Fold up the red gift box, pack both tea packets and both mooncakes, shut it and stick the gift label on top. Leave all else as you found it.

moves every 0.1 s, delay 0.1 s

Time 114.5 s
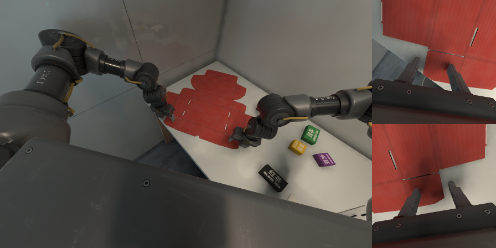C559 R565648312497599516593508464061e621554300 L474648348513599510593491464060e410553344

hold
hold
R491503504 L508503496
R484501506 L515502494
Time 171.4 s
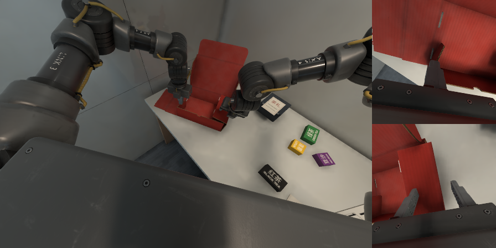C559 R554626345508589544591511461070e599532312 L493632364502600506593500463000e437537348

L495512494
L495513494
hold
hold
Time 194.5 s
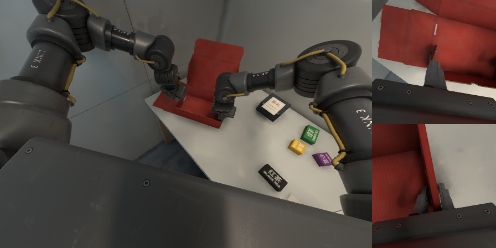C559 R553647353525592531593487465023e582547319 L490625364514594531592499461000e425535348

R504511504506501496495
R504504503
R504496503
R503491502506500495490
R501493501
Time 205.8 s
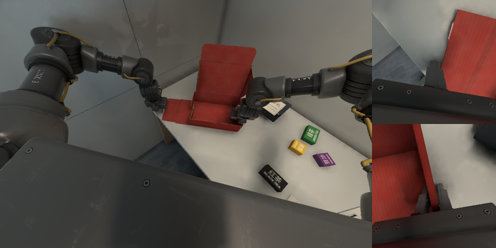C559 R574646349519590539598486483018e607545309 L463650361504598517599498485000e407551343

Le501505500
hold
hold
hold
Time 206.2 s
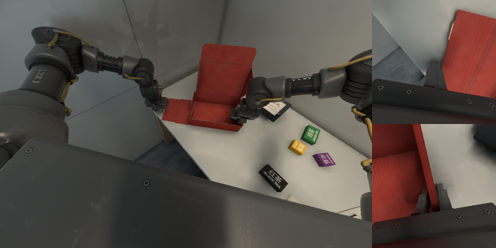C559 R574645349519590539598486483018e607545310 L463650362504598517599499485000e408551343

L508503499
L513502498
L513500498
L510497499
L509492499
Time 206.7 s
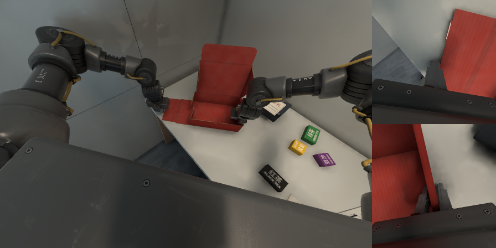C559 R574645349519590539598486483018e608545309 L465649361503598517599500485000e410551344

L509487499
L510483499
L512481499500500497500
L514479499499500495500
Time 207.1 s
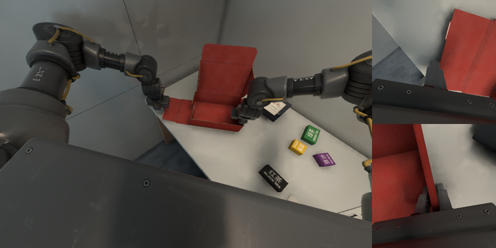C559 R575645349519590539598486483018e608545309 L466645361503598517599500485000e411548344

L516480498499500494500
L518483498499500494500
L520488498499500494500
L523494497499500493500e504497501
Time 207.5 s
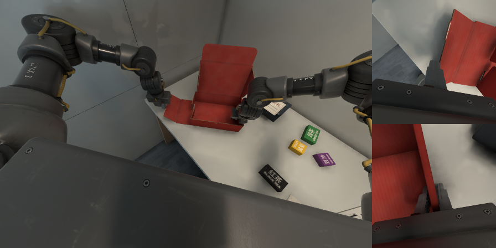C559 R575646349519590538598486483018e608545309 L469637360507598516599495485000e410544344

L526499496499500493500
L527505496
L529509494500500496500
L528509494503500498500
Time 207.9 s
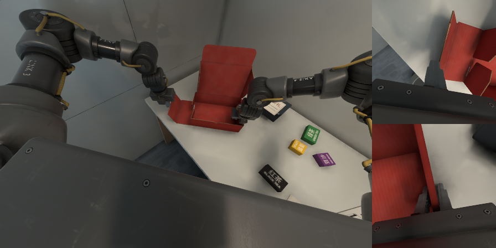C559 R575646349519590538598486483018e608545309 L476634360513598516598489485000e412542345

L523506494506499500500
L522486498510498501500
L523478497512499502500
L527477497512499502500
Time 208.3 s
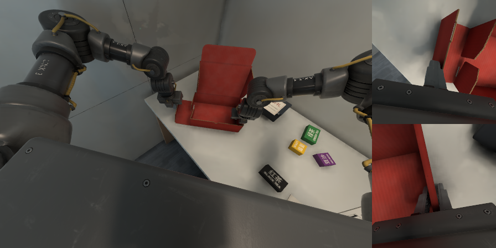C559 R574645348519590538598486483018e607545309 L485634358514596522598489485000e421542346

R499504502 L528481497512499502525e548476501
L524486498510499501500e544479499
R499504502 L521489498508500501540e538480497
L519494498504500499534e527489497
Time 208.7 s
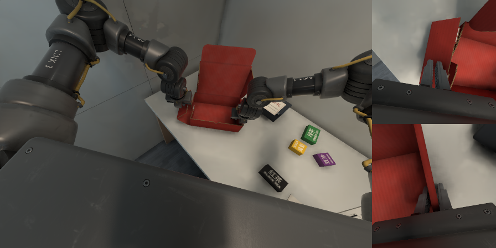C559 R574646348519590538598487483018e607545309 L496626356511591539599495485014e438534347

L519499498501500497540
L521504497499500495528
L520507497499500495500
L513506498
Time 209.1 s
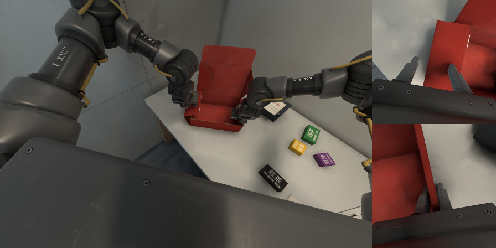C559 R574646349519590538598486483018e607545309 L502625356512590543599494485064e446532347

L505503500
hold
hold
L502507498499500498510
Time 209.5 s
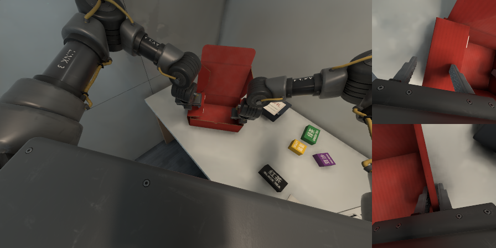C559 R574646349519590539598486484018e607545309 L507626355516589542598490485070e448534347

L505513496499500496487
L511515496
L515513499500501499470
L514513503500501502500
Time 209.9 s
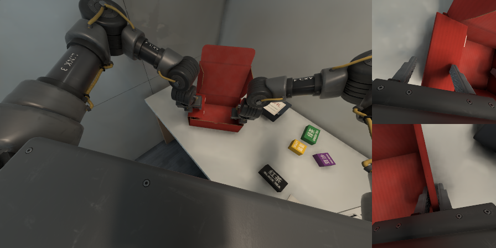C559 R574646349519590539598487484017e607545309 L509630354519589541598486485065e448538347

L507515507501500504497
L500516509501500506500
L498516508501500507496
L498513508501500507500
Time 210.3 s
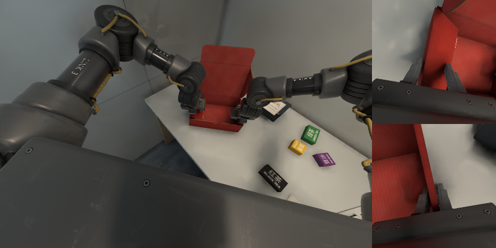C559 R574646349519590539598487484017e607545309 L512635355515590542598491484048e454542347

L499512507502500507489
L499510506502500508500
L501508504501500507490
L500507504501500506500
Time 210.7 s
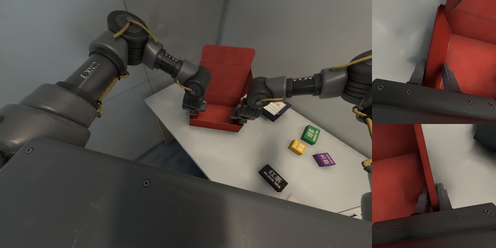C559 R574646349519590539598487484017e607545309 L512639358507590543599500484034e460544346

L500508503501500505490
L497510504501500506490
L497511505500500506490
L496511505500500505500
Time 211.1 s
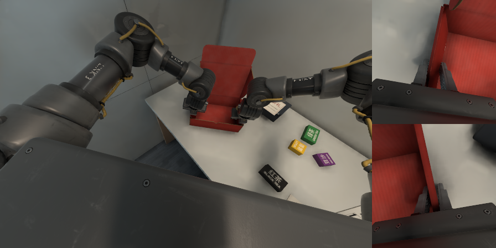C559 R574646349519590539598486483018e608545310 L510640359499589545598509484024e464545346

L496511506501499504500
L496511506
L496509505500499503492
L497507504500499502500
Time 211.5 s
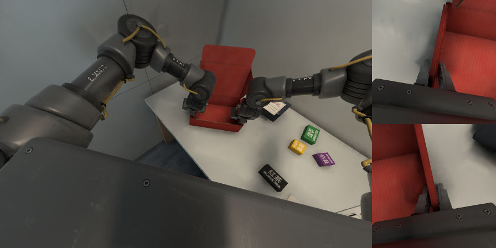C559 R574646349519590539598486483018e607545310 L509642360496589545598512484019e465546345

L498507504
hold
hold
hold
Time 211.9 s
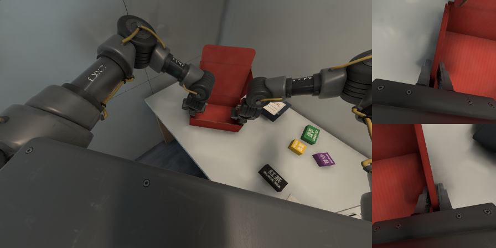C559 R574646349519590539598486483018e607545310 L508643360496589545598512484015e464546345

hold
hold
hold
L498509504500500502509
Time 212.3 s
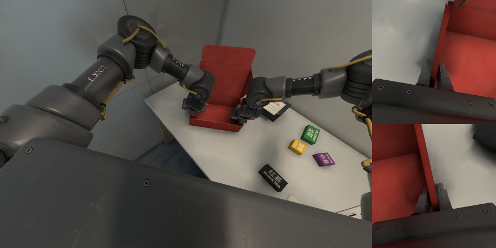C559 R574646349519590539598486483018e607545310 L508643360496589545598512484015e464546345

L498513505
L498517505e507508498
Re496503502 L498518504e509510497
L499517504
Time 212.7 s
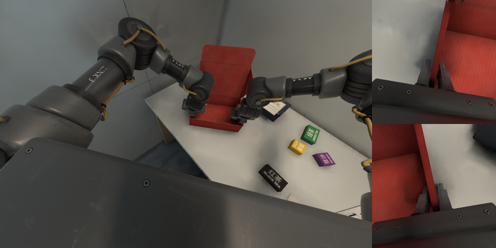C559 R574645349519590539598486483017e607545310 L508644360496590544598512484017e464547345

L499518505
L499519505
L500520505
L500519505504500501500
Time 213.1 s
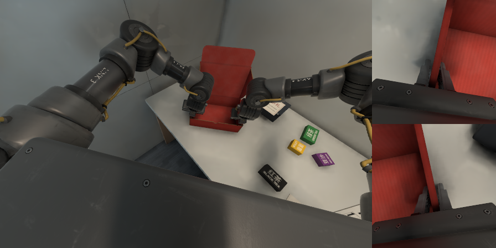C559 R574646349519590539598486483017e607546310 L508647361495590542598513484018e465549346

L500518506505500501510
L500518506505500501503
hold
L500518506
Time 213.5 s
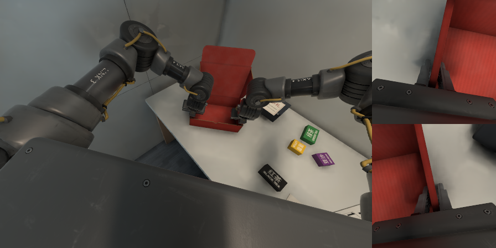C559 R574646349519590539598486483017e607546311 L508647361495591541598513484019e464549346

L500517507
hold
hold
R500501505502499499523 L502505508507500499520
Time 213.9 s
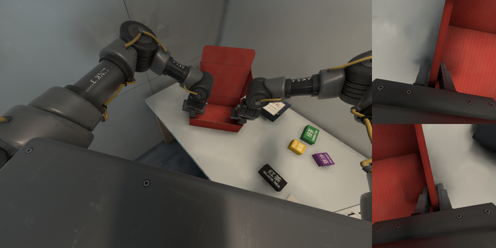C559 R574646349519590539598486483017e607546311 L508648360495592539598513483020e464549346

R500498507503499500500 L504496508507500498500
R501498507 L504494508
R501499504
hold
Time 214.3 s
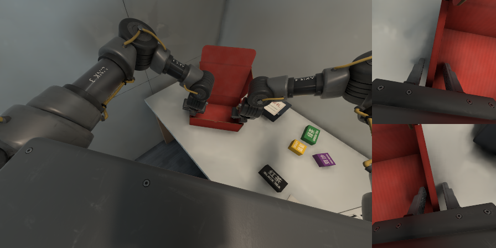C559 R574645349518590540598487483041e608545308 L509646360496590543598512483040e464548344

hold
hold
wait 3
L500501500
L499502500
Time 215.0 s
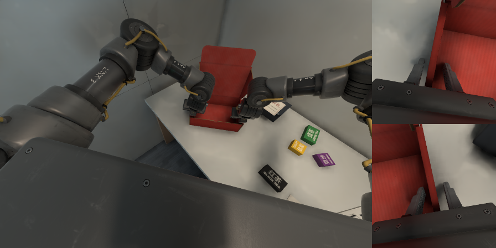C559 R574645350519589541598487484040e607545309 L509645361496589545598513483040e465548344

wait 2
R498483493501501504500 L498483493500500496500
R496464486501501507500 L497464486500500493500e485470503
R497450484502500508500 L497451483500500491500e485451500
R499449485502500507520 L495450484499500493520e485448497
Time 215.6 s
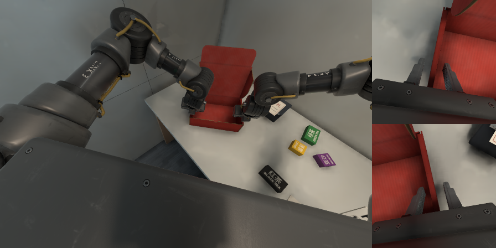C559 R573636346514590542598493483040e611540306 L508636357501590544598507484040e462542344

R508452489501500505500 L489452492499500495500
R515457493 L484457499
R512473497 L487473502
L494489501
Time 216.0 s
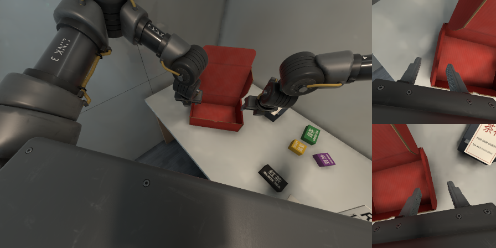C559 R577617342508590543599499483061e621526298 L504618355507590544599500483060e453524344

L499499500
hold
hold
hold
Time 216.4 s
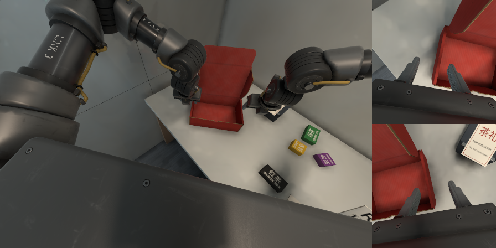C559 R577616342508590543599499483060e622524296 L503617354507590543599500484060e451522343

hold
hold
R500500500
R500499498
hold
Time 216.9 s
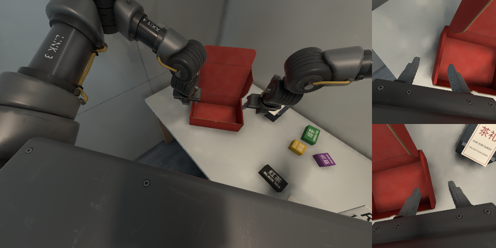C559 R577616342508590543599499483060e622524296 L503617355507590544599500484060e451522344

hold
hold
hold
R500499500 L500499500
R500493500e500493500 L500493500e499493500
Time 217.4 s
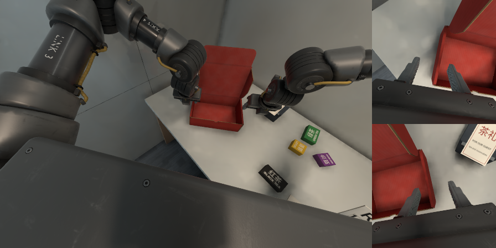C559 R577616342508590543599499483060e622524296 L503617355507590544599500484060e452522344

R500485500e500484500 L500485500e499484500
R500477500e500477499 L500477499e499477500
R499474499e500475499 L500474499e498475499
R499475499e500477499 L500476499e498477499
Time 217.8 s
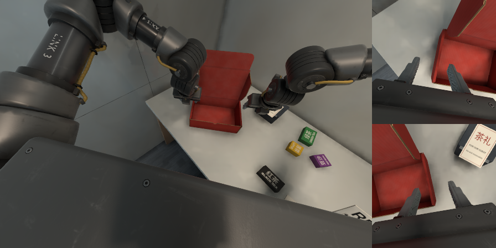C559 R577615342508590543599499483060e622524296 L503616354507590544599500483060e451522343

R500479500e501480500 L500480500e499480500
R500480501e501480500 L500480500e499480501
R500481500e500480500 L500480501e499479501
R500480500e500480500 L500480500e499480500
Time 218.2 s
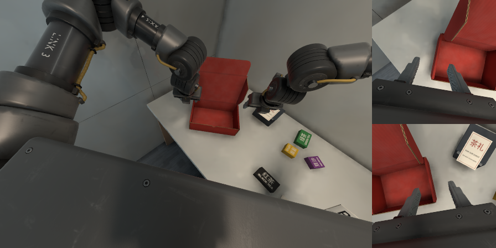C559 R577614342508590543599499483060e622522296 L503615354507590544599500483060e451520343

R500481499e500481500 L499481499e499480500
R500482500e501482500 L500482499e500481500
R500485500e500483501 L500485500e500483501
R500491500e500489502 L500491500e501489502
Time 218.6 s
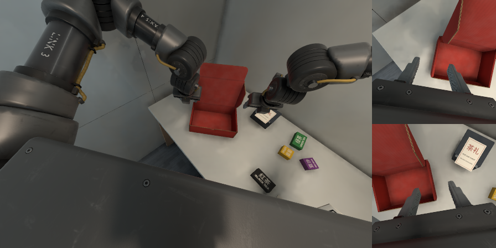C559 R577614342508590543599499483060e622523296 L503615355507590544599500483060e451521343

hold
hold
hold
hold
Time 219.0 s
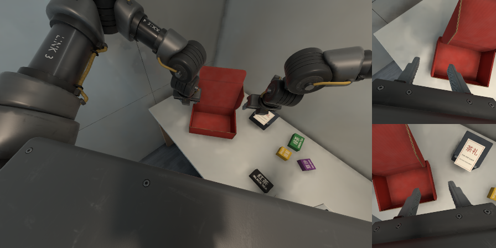C559 R577616342508590543599499483060e622524296 L503617354507590543599500484060e452522344

L500499500
R505501496500499500520 L496501503499499499500
R522508487500498500500 L482504511495496497500
R539515477499497500500 L469508519491493495500
R547518472499496500500 L463509523490492494500
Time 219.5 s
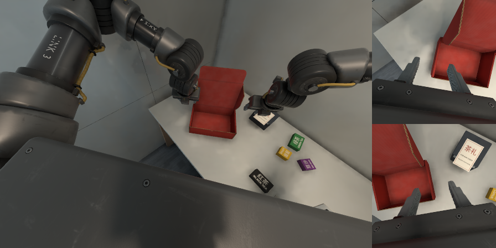C559 R580617340508590543599499484067e626525294 L500618356507591541599498486060e447523344

R547518471499495500500e548519448 L462510523490491494500
R547518470500495501500e544521443 L461509522489491495500
R547517471500496501500e539520440 L462509522489491495500
R547517471500496500500 L462509522490491495500
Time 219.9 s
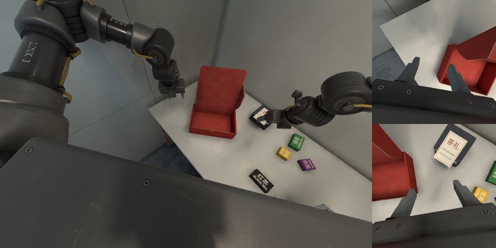C559 R597624330505591542599499490080e645533274 L487621364510595531599490497060e423528345

R548518471499495500500 L466509521491491496500
R547518472499495500500 L480505512
R547518472500496500500 L493501504498498499500
R548518471500496500500
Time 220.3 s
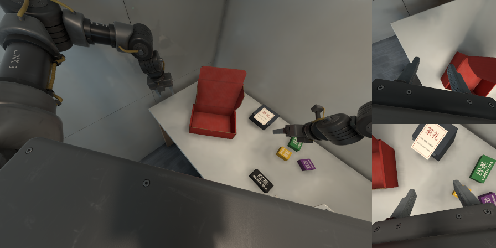C559 R619632317502591542600499497080e657542248 L472625373513597518598484511060e410533342

R548518470500495500500
R548518471500495500500
R546517472499495500500
R547518472499496500500
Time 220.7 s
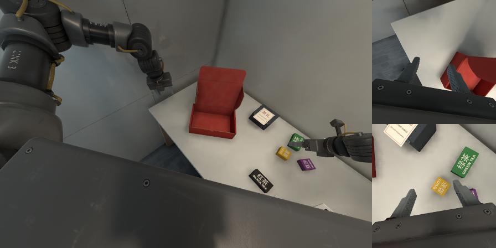C559 R635639307499591542600500502080e660548226 L472625373514597518598484512060e409533343

R547518472500496500500
R548518471500495500500 L500500500
R542515474500496500500
R524509485500498500500
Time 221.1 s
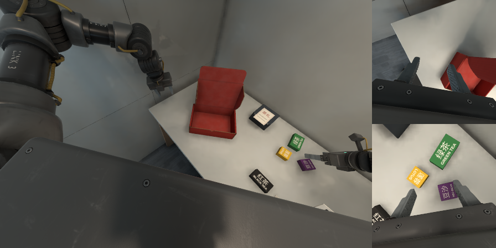C559 R655646296496591541600500508080e659551213 L472625373514597518598484512060e410533342

R508503495
hold
R499499501
hold
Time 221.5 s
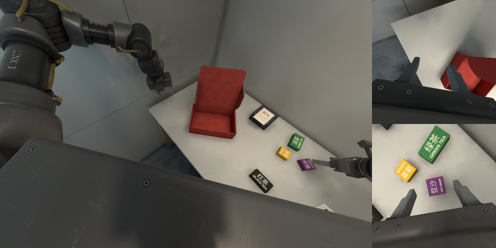C559 R663649291495591541599500511080e659551211 L472625373514597518598484512060e409533342

hold
hold
L501499499
hold
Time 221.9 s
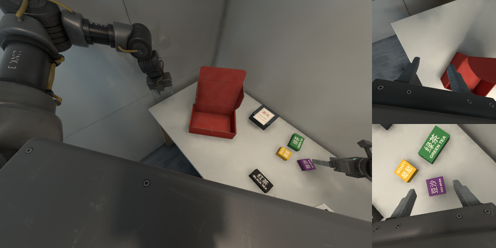C559 R663649291495591541599500511080e659551211 L472625373514597518598484512060e409533343

hold
hold
R500520500
R499541501
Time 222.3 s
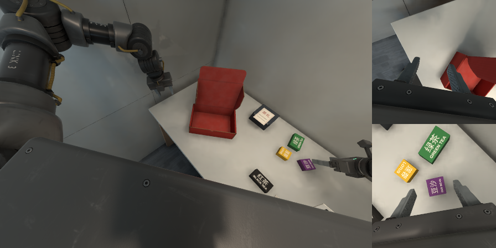C559 R663649291495591541599500511080e659551211 L472625373514597518598484512060e410533343

R498554500e501517530 L500500501
R499552501
R499539499
R500521499
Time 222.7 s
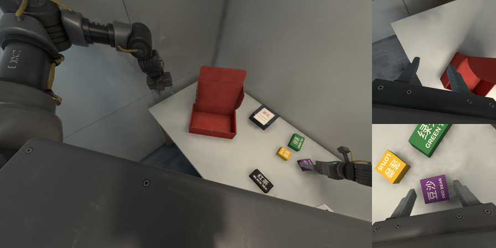C559 R663669291495591540599501511080e659557221 L472625373514597518598484512060e410533342

R500509498
hold
hold
R500500501500500500497
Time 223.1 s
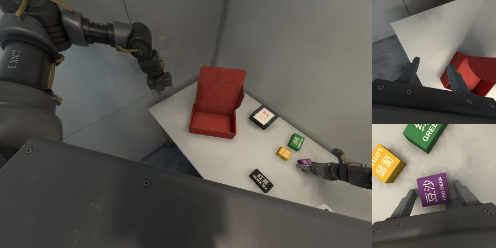C559 R663673291495591541599500511080e659560225 L472624373514597518598484512060e410533343

hold
R500499500
R500499499500500500497
hold
